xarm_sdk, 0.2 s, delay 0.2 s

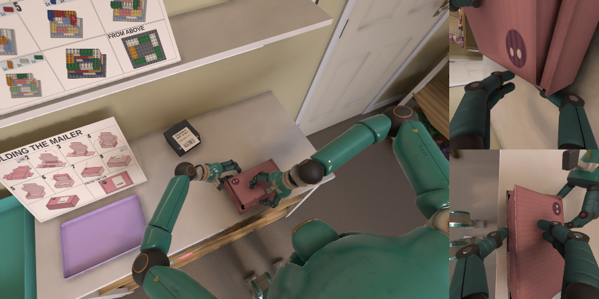R 365 24 97, 23 48 -85, 96 5 29, 51, tips 0 -35 145, 12 29 146, -12 39 146. L 497 61 37, -6 -77 -64, -14 64 -76, 29, tips 0 24 145, 12 -23 146, -12 -23 146. Base. Camera 169 238 891, 45 -19 -87, -41 -91 -1
right.set_servo_cartesian([365.1, 24.3, 97.3, 161.0, -26.3, 101.8])
right.set_gripper_position(346)
right.move_thumb(0.0, -34.9, 145.0)
right.move_index(11.5, 28.6, 145.8)
right.move_middle(-11.5, 38.6, 146.5)
left.set_servo_cartesian([496.6, 61.3, 36.7, -130.2, -8.5, -177.2])
left.set_gripper_position(198)
left.move_thumb(0.0, 23.7, 145.1)
left.move_index(11.5, -22.8, 146.5)
left.move_middle(-11.5, -22.8, 146.4)
base.move(0.0, 0.0, 0.0)

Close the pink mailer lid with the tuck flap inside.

right.set_servo_cartesian([361.4, 18.9, 97.0, 178.9, -27.9, 93.3])
right.set_gripper_position(348)
right.move_thumb(0.0, -35.7, 144.7)
right.move_index(11.5, 29.9, 145.6)
right.move_middle(-11.5, 35.5, 146.3)
left.set_servo_cartesian([496.6, 61.2, 36.7, -130.2, -8.5, -177.2])
left.set_gripper_position(200)
left.move_thumb(0.0, 23.9, 145.2)
left.move_index(11.5, -23.3, 146.2)
left.move_middle(-11.5, -23.3, 146.1)
base.move(0.0, 0.2, 0.0)
